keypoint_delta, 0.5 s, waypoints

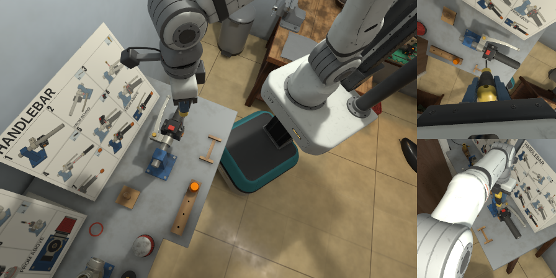R 0 456 283, 6 100 1, -18 0 98, 31. Camera 745, 12 92 38, 99 -13 0

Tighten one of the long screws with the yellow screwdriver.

R491504503497500530509500468
